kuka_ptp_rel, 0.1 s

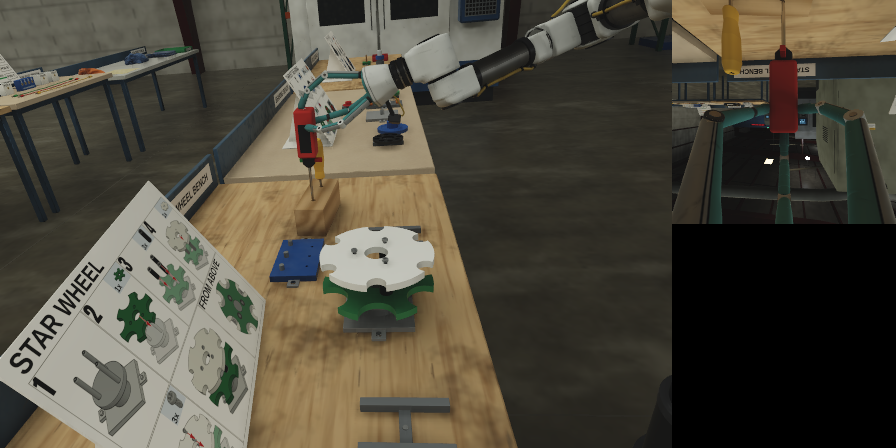R joints 16 78 -37 116 -1 -33 21, 671 -426 270, 93 0 -37, 19 87 47, 44, tips 0 -29 201, 25 14 198, -23 14 197. Torso joints 475. Base. Camera 428 548 515, 18 -87 -45, -98 -16 -9

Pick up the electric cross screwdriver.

PTP_REL {A1 0.66, A2 3.07, A3 -0.33, A4 2.55, A5 3.36, A6 2.62, A7 -2.06}
GRIP(28.8)
